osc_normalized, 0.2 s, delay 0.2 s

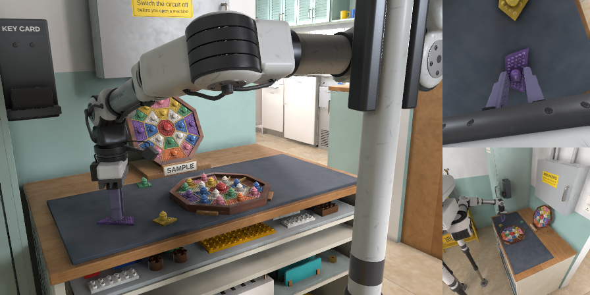R 495 507 34, 1 0 -100, -98 18 -1, 25. Base. Camera -309 513 365, 93 -29 -24, -30 -95 -3

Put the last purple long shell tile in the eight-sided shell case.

[0.001, 0.000, -0.004, 0.000, 0.000, 0.000, 0.99, 0.000, 0.000, 0.000]
